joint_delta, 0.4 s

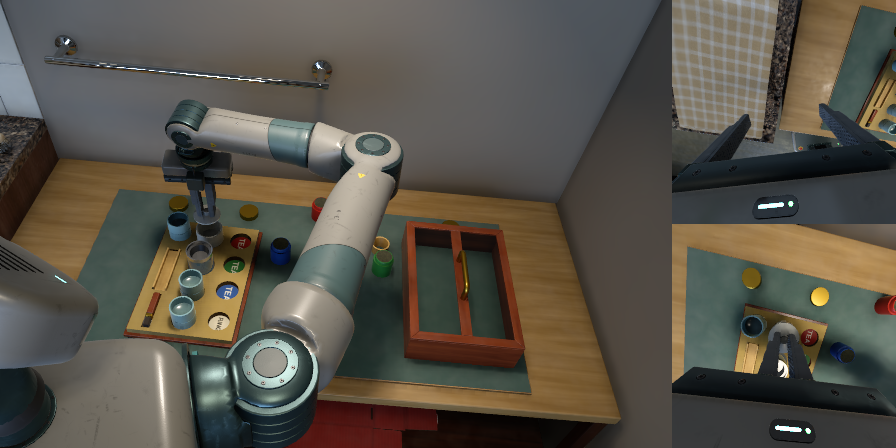R joints 89 38 -92 100 -100 86 -103, 656 -209 122, 14 -4 -99, -26 -96 0, 14. L joints 99 42 -83 90 -83 103 -131, 648 274 280, 0 0 -100, 0 -100 0, 128. Torso joints 688. Base. Camera -227 -185 1015, 64 -24 -73, -27 -96 8

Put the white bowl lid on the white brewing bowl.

R481504493503484486502486 L500500500500500500500500 B500500500
